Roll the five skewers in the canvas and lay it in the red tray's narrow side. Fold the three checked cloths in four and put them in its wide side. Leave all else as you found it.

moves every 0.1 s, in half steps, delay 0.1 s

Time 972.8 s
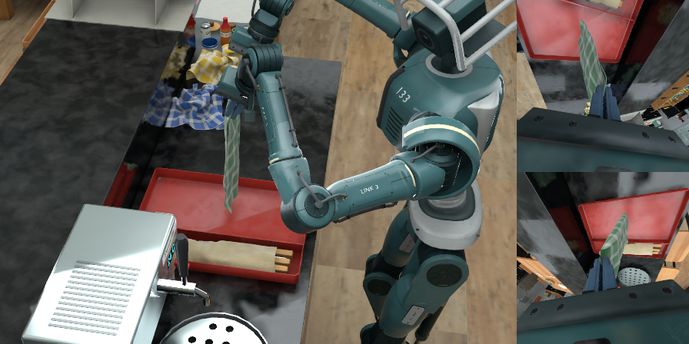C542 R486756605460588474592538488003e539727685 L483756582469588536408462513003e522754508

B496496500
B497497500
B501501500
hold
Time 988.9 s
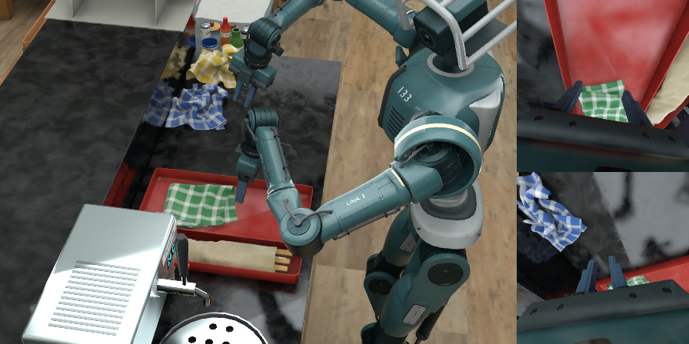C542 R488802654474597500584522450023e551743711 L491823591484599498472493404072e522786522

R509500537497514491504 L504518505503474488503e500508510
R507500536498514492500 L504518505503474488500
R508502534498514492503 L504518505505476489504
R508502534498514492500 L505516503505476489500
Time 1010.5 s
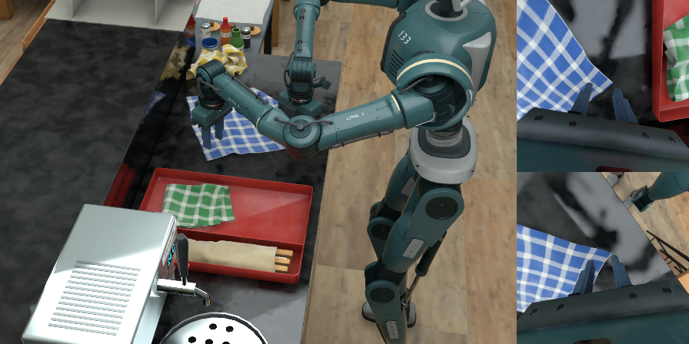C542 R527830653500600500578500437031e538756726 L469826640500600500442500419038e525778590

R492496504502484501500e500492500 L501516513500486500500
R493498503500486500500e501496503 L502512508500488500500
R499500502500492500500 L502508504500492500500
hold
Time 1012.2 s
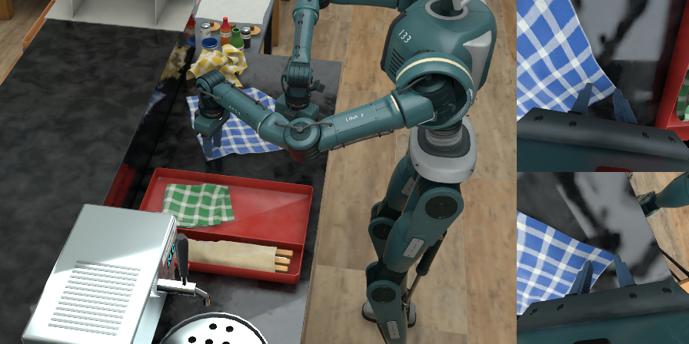C542 R525836654500600500585500447038e538759725 L469835642500600500455500411038e526782593

R500510500 L498510499500496500500
R500506500 L500506500
L500502500500498500500
R500506500
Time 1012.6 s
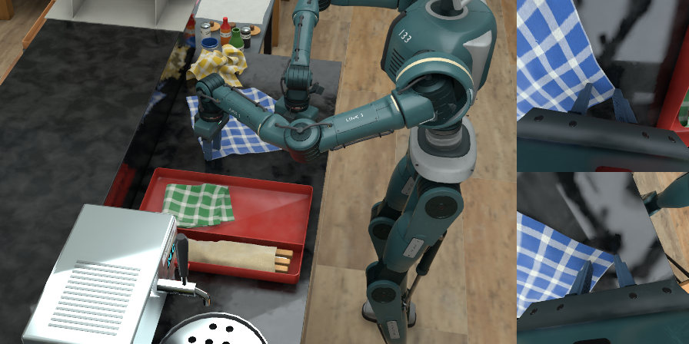C542 R525837654500600500586500448038e538760725 L469837642500600500457500410038e526783594

hold
R500506500500500500495 L500500500500500500495
hold
R497506501500500500495 L499502502
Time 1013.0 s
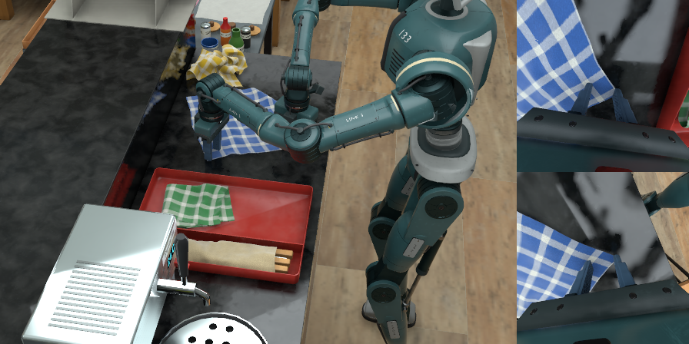C542 R525837654500600500586500448036e538760725 L469837642500600500458500409038e526783593

R495506504500500500495 L501502503500500500495
R495506504500500500495 L502500504
R495506504502500501495 L502500504500500500496
R495506504502500501495
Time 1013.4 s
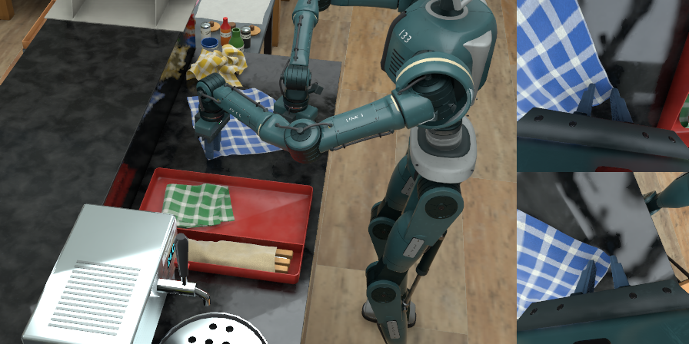C542 R524837654500600500586499448027e538760725 L469838642500600500458500409028e526783594

R497506505500500500495 L501502503501500498495
R497506505500502500495 L502502504
R495506504500502500495 L502500504500500500495
R495506504502500501495 L502500504
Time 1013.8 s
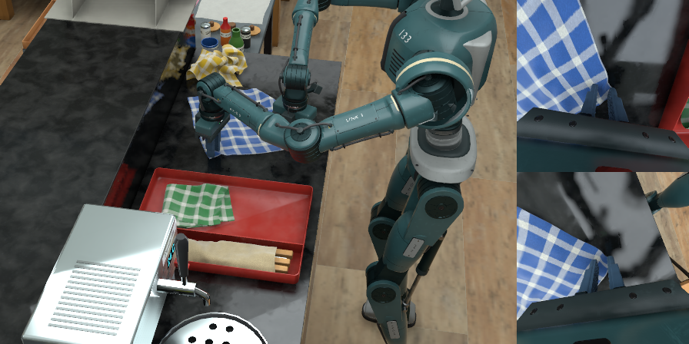C542 R524837655500600500585500448018e538760726 L470838643500600501458501409019e526784594

R495506504502500501495 L501502503500500500496
R495506504 L499502504
R495506504500500500497 L499500504500500500497
R495506504 L501500503
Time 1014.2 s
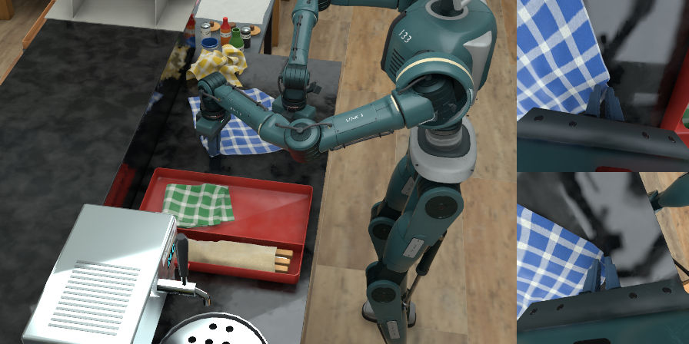C542 R523837655500600500585500448010e538760726 L470838644500600501458501409010e526784594

R497506505500500500497 L502500504500500500497
R497506505
R498506503
hold
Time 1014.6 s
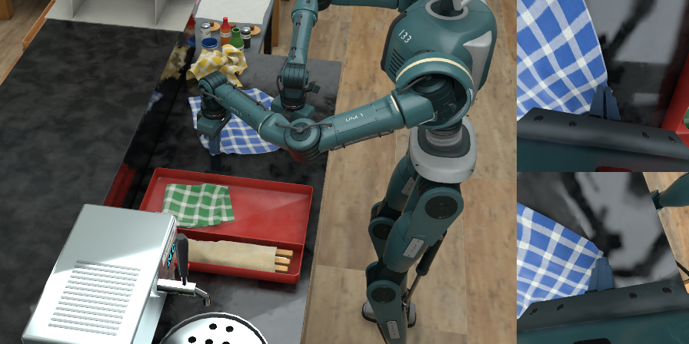C542 R522837655500600500586500448000e538760726 L470837645500600500458500409002e526784595

hold
L499502502500500500505
hold
R499502502
R499496502
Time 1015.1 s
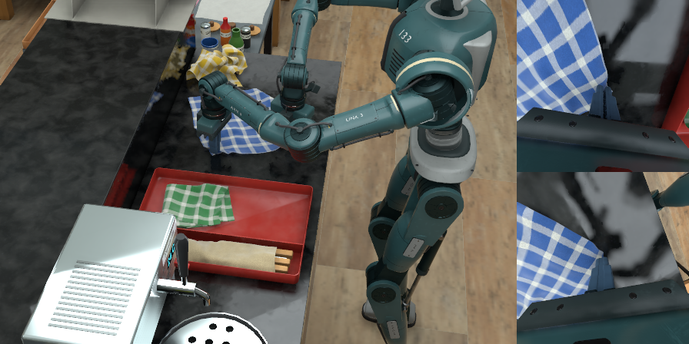C542 R522837655500600500586500448000e538760726 L470838645500600500458500409002e526784595

R499488502
R499482502
R500482500500500500510
R501484498
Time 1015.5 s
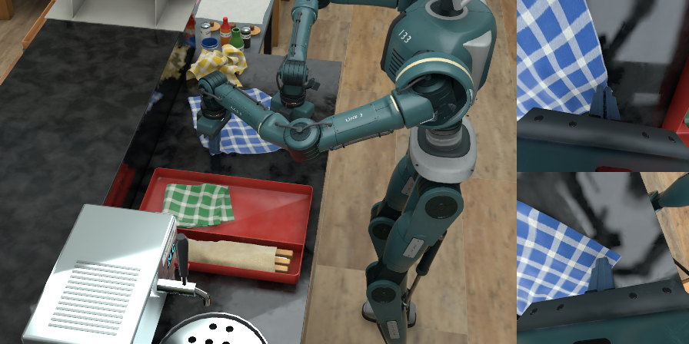C542 R522835656500600500586500448000e538759727 L470838645500600500458500409002e526784595

R502486497500500500516e499484497 Le498500499
R504488498
R504488498500500500510
R504488498
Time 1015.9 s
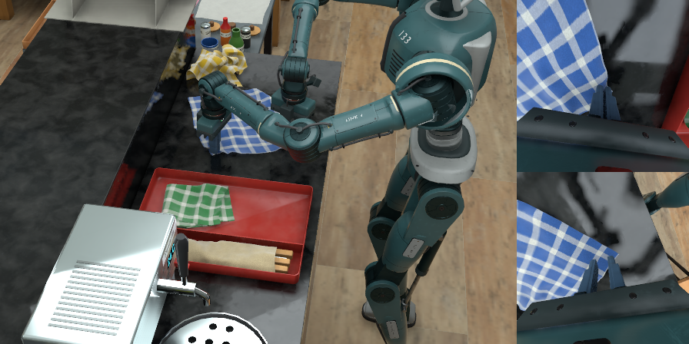C542 R523832655500600500586500448023e538756727 L470838645500600500458500409002e526784595

R504492498500500500510
R504494498
R501496498
R500498500
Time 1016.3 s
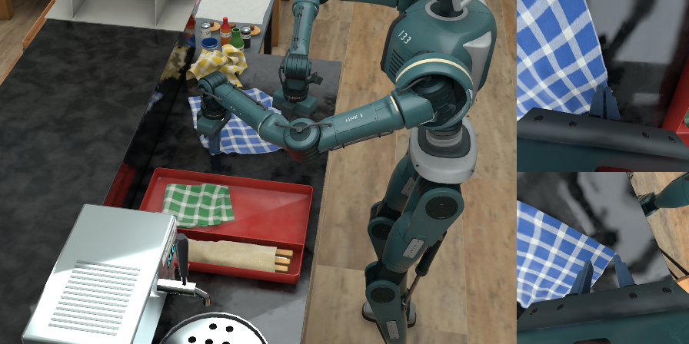C542 R523830655500600500586500448038e538755727 L470838645500600500458500409002e526784595

hold
hold
R502502501500516500500
R503504502500532500500
R502504504501538498500
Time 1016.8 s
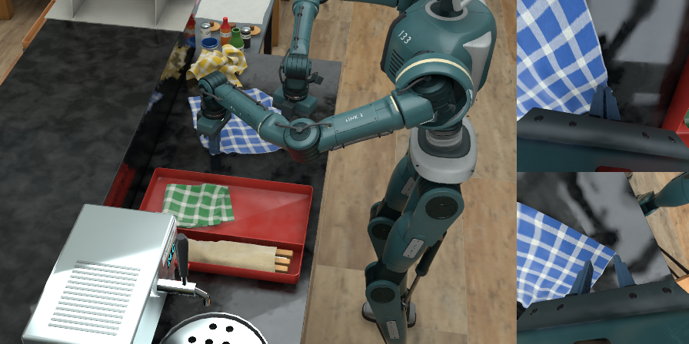C542 R524830655500600500583500444038e538755727 L470838645500600500458500409002e526784595

R504504505501538498500
R505506503500538500500
R505506506499536502500
R504506505500536500500e501498506
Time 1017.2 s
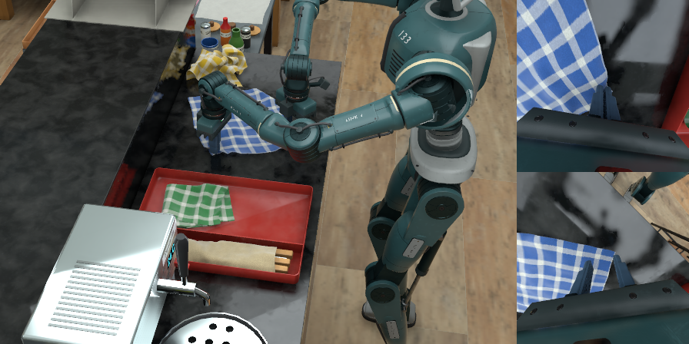C542 R524831656500600500563500423038e538756727 L470838645500600500458500409002e526784595

R502506504498538499500
R502508501498538499500
R503510502500534500500
R502512501500520500500
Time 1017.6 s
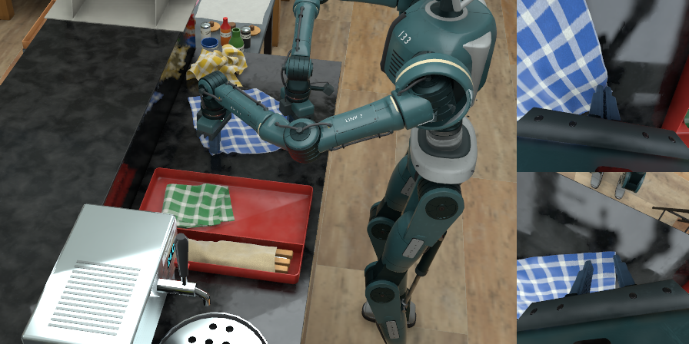C542 R525832657500600500539500408038e538756728 L470838645500600500458500409002e526784595

R500514500500506500500
R500516500
R500518500e499504494
R500516500
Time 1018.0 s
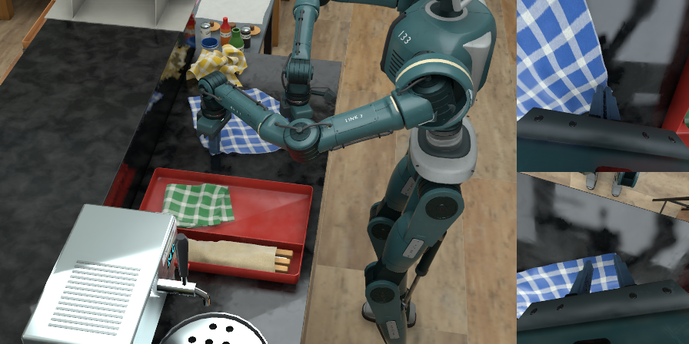C542 R525835657500600500530500405038e538758728 L470838645500600500458500409002e526784594

R500512500
hold
R499504502
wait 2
R499504502500500500496
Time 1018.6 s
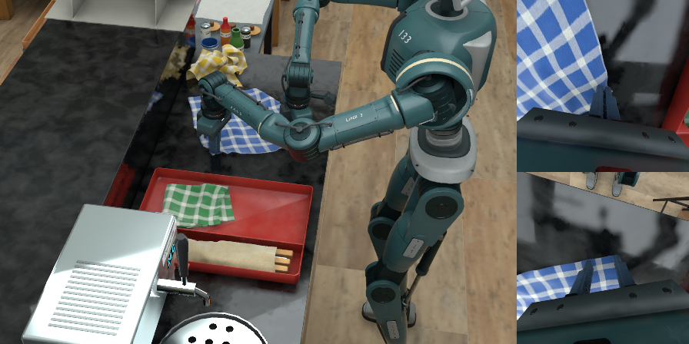C542 R525837657500600500531500405038e538758728 L470838645500600500458500409002e526784595

R498504503
R498504506500500500495
R498504506500500500495
R498504506
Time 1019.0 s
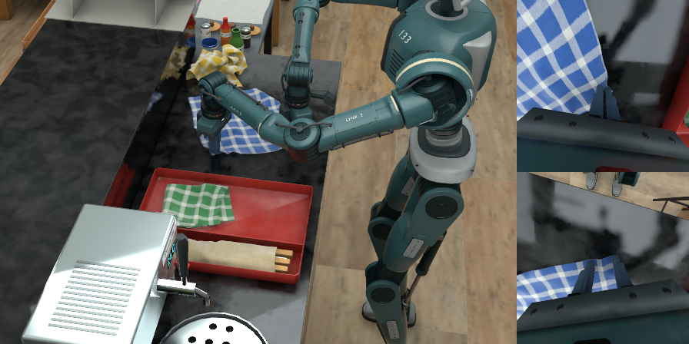C542 R525837658500600500530500405029e538758728 L470838645500600500458500409002e526784595

R499504504500500500495
R498504506
R498504506500500500495
hold
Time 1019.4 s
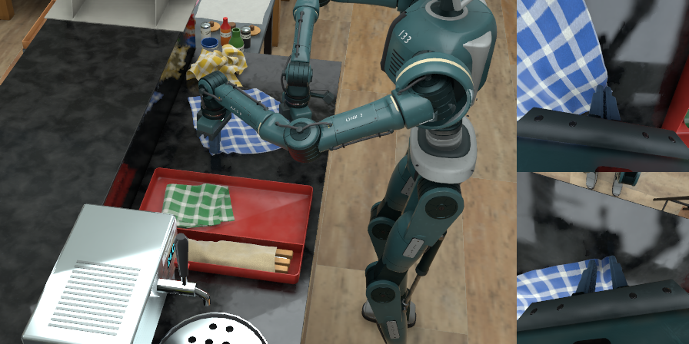C542 R525837658500600500530500405020e538758729 L470838645500600500458500409002e526784595

R499504504501500498495
R498504506
R498504506500500500496
hold
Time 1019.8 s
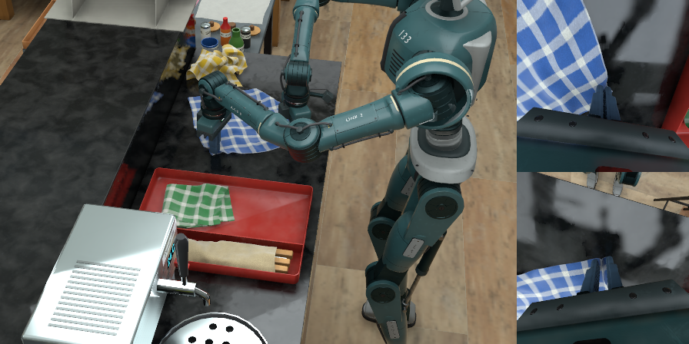C542 R525837659500600500530500405010e538758729 L470838645500600501458500409002e526784595

R499504504500500500497
R498504506
R498504506500498500497
hold
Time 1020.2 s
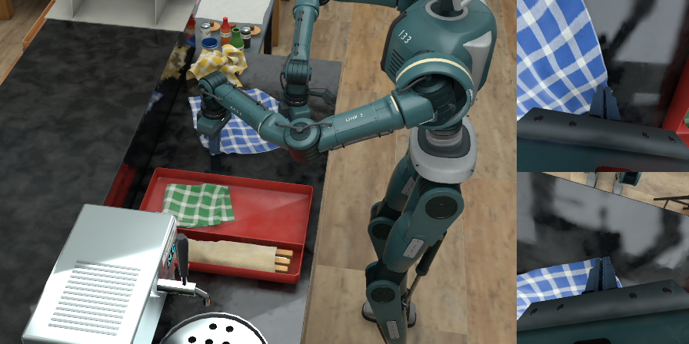C542 R525837660500600500530500405004e539758730 L470838645500600500458500409002e526784595

hold
hold
R503498499501504498500 L503494499500502500500
R506490499501506498505 L504486501
R509482494502506501500 L507478500500502500500
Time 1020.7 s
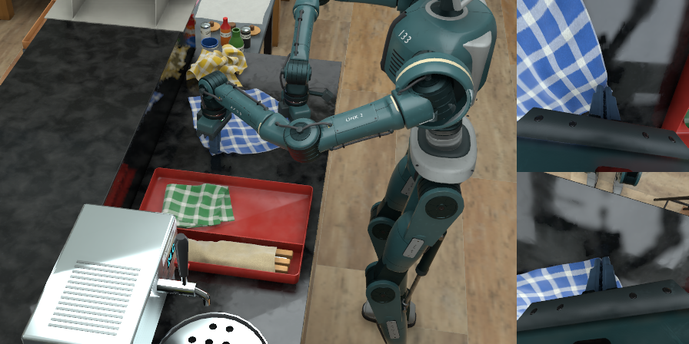C542 R525837660500600500529500404003e539758730 L471837645500600500457500410002e526784594

R510476492500506500500 L509474501
R511472491500506500500 L511470502500502500500
R511470491500506500500 L511468502
R514468490500506500500 L512466501500504500500e495484489
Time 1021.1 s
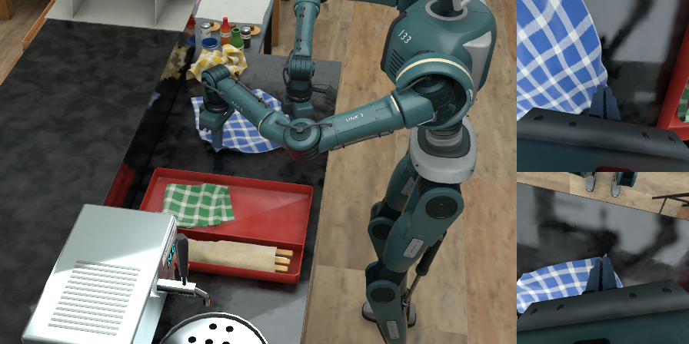C542 R527832659500600500525500403003e539756730 L472832645500600500456500410002e526782593

R515466488500506500500e502474494 L513464499e493478488
R515464488500506500500 L513464499498502499500e496482492
R515464488500506500500 L513462502
R515466488500506500500 L513464502500502500500
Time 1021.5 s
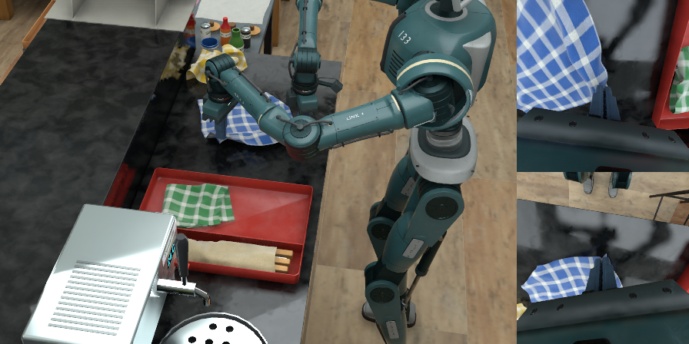C542 R530825656500600500520500402003e539750729 L475824645500600500454500411002e525778590

R515468486500506500500 L513464499500502500500
R515468486500506500500 L512468496499504497500
R515466486500506500500 L512468496501504496500
R515466486500508500500 L514464497501504496500e496478495
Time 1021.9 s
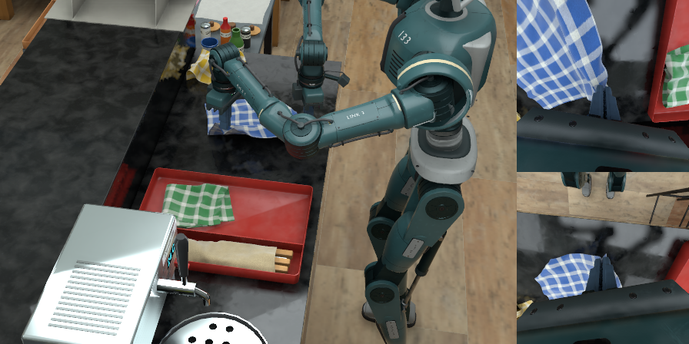C542 R533817653500600500516500401003e539747727 L478816645500600500452500412002e524776589

R516466484500508500500 L517464497498504496500e496468492
R518464484499508497500 L517464497498506496500e496458488
R517464482498508499500 L517464497499506494500e498462489
R517464482500508500500 L517462497501504496500e499460487
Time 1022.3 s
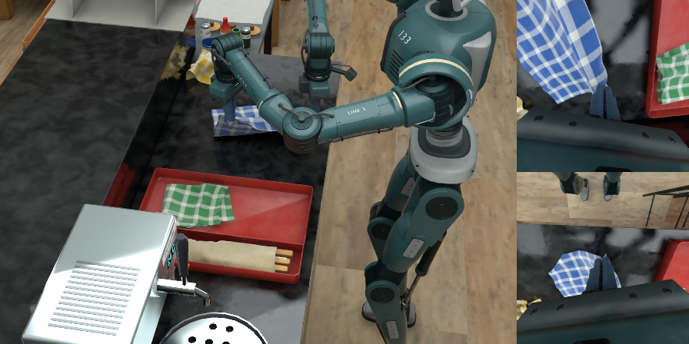C542 R537809650500600500510500401003e540742725 L481808645503600499449501414002e524769587

R518464481500508500500 L517464497501504496500e498462492
R518464481500508500500 L517462497499504494500e500462493
R515464481500508500500e502492494 L517464497498504496500e502460494
R514466483500508500500e507478483 L514466497499504497500e502460494
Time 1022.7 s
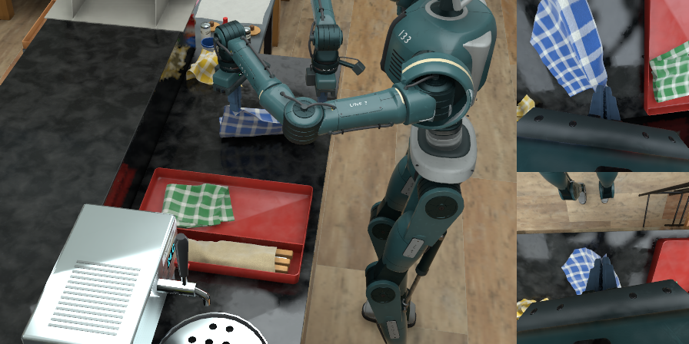C542 R541801646500600500504500400003e540738721 L485799644507600499446503416002e523760585

R513466485500508500500 L514466497501504496500e502458497
R512468486500506500500 L512468496499504494500e503460499
R511470488500506500500 L508468498501504496500e503464499
R508472488500506500500 L507472500e504464498
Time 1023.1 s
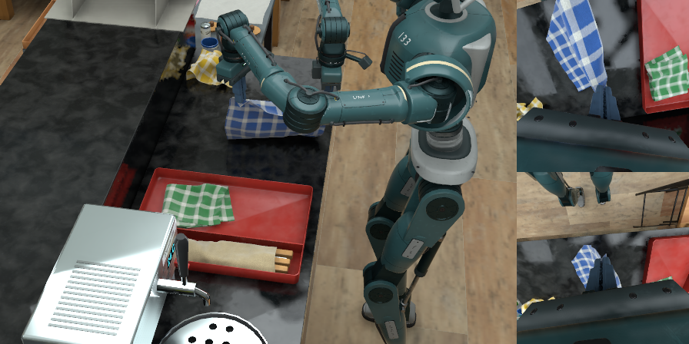C542 R544794643500600500498500400003e542733718 L488792644509600499444504418002e524752584

R508474488 L508474498e505468496
R508472488500504500500 L508470498e504470501
R507472490500504500500 L508470498
R507472490500504500500 L508472498498500499500e504480501
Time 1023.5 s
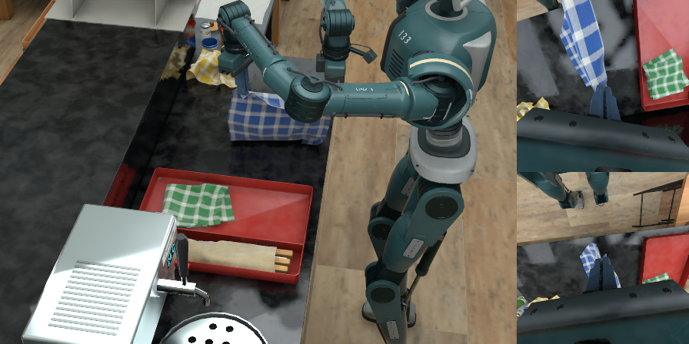C542 R546787640500600500495500400003e543730716 L489785644510599499443505418002e525744583

R505472489500504500500 L507472497e507470500
R506474492 L506474499e507472500
R506474492500504500500 L506474499
R504476491500504500500 L506474499
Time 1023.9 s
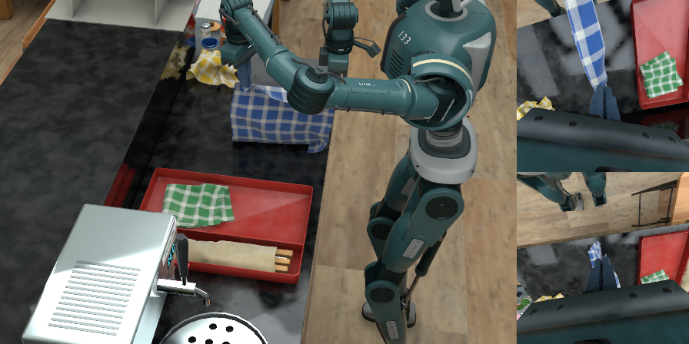C542 R547781638500600500492500400003e545727714 L491779643511599499443505418002e527739583

R504478491 L506476499e507478500
R506478492500504500500 L506478499e507476500
R504478493 L506478499e507480500
R502482494500504500500 L504480501e506482502
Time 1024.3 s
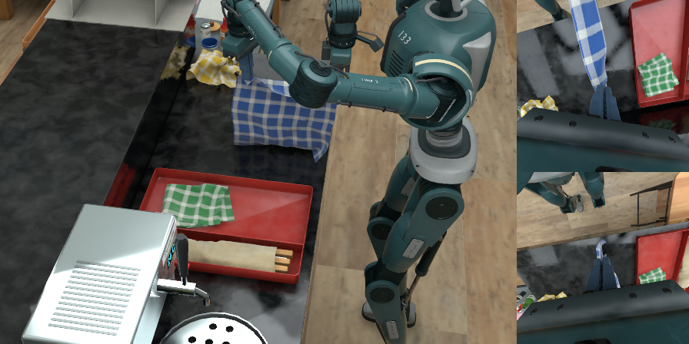C542 R548776636500600500489500401003e546724712 L492774643511599499443505418002e528735583

R503484495 L503484499e504490501
R503486495500504500500 L503486499
R502490497 L503490499
R501494498500502500500 L502494501
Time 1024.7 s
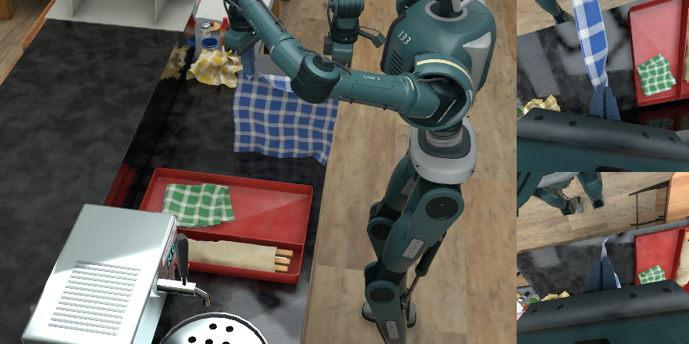C542 R549772635500600500487500401003e547722710 L493770643511599499442505418002e529732584

L500498500
hold
hold
hold
